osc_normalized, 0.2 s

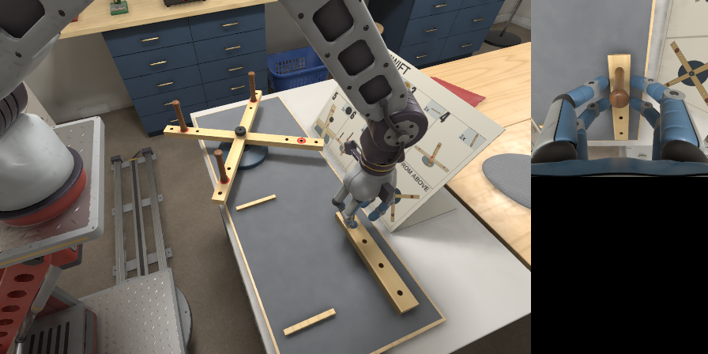R 738 -209 84, 0 0 -100, 100 1 0, 29, tips 19 -23 146, 18 23 146, -18 22 146, -18 -22 146. Base. Camera 448 -479 608, 20 63 -75, 94 -35 -4

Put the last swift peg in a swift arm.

[0.000, 0.000, -0.003, 0.000, 0.000, 0.000, 0.65, 0.000, 0.015, 0.000, 0.000, -0.011, 0.000, 0.000, -0.011, 0.000, 0.000, 0.013, 0.000, 0.000, 0.000, 0.000]
